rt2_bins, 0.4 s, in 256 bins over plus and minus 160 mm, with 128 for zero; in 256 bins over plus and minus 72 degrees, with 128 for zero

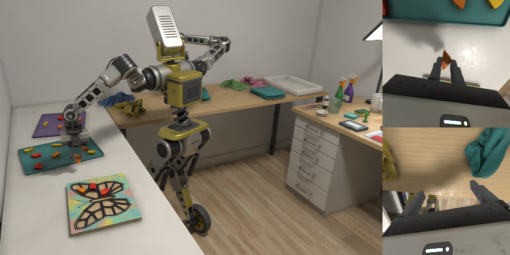R 321 -338 257, 0 0 -100, 0 -100 0, 110. L -23 613 72, 1 -1 -100, -39 -92 0, 22. Base. Camera -1236 1160 750, 64 -66 -39, -72 -70 1

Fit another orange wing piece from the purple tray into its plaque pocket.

0 128 128 128 128 128 128 0 51 155 120 128 128 142 255 128 128 128
